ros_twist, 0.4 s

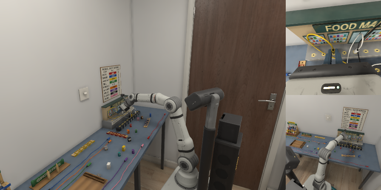R 723 8 118, 70 19 -69, 26 -97 0, 10. Base. Camera -205 836 622, 59 -76 -27, -79 -61 -1

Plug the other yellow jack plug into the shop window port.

twist: {linear: {x: 0.003, y: 0.001, z: -0.035}, angular: {x: 0.00, y: 0.00, z: 0.00}}
gripper: {position: 0.000}
cmd_vel: {linear: {x: 0.000, y: 0.000}, angular: {z: 0.000}}
